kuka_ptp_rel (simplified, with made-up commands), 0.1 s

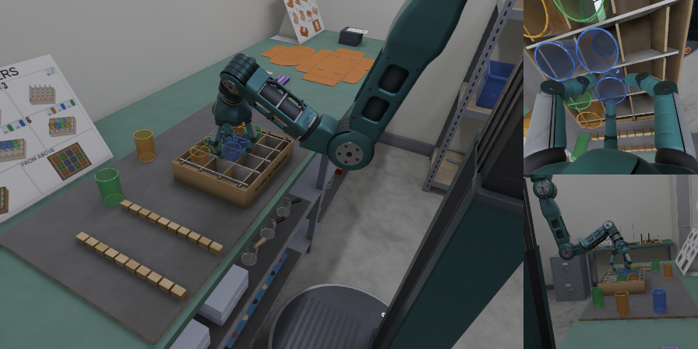R joints -10 6 114 -34 -92 -135, 449 -4 89, 4 -3 -100, -70 71 -5, 49, tips 0 -33 152, 28 16 153, -28 16 152. Torso joints 715. Base. Camera 57 622 569, 34 -72 -61, -88 -47 5

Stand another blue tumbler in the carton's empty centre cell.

PTP_REL {A1 -0.33, A2 0.97, A3 0.88, A4 -0.25, A5 -1.70, A6 -0.82}
GRIP(54.0)
SET_thumb({thumb_x 0.0, thumb_y -3.6, thumb_z 0.1})
SET_index({index_x 3.7, index_y 1.9, index_z 0.1})
SET_middle({middle_x -3.3, middle_y 2.0, middle_z 0.0})
